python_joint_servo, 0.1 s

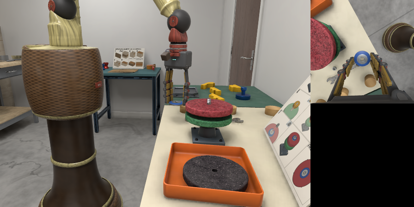R joints 18 36 36 70 0 38 -89, 650 -194 104, 0 0 -100, -95 32 0, 56. Torso joints 383. Camera 800 -1010 324, -27 92 -28, 96 28 0
arm.servo_j([0.306, 0.630, 0.624, 1.225, 0.005, 0.662, -1.555])
arm.gripper.move(0.056)
torso.move(0.383)

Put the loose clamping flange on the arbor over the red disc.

arm.servo_j([0.307, 0.564, 0.595, 1.251, 0.005, 0.734, -1.549])
arm.gripper.move(0.048)
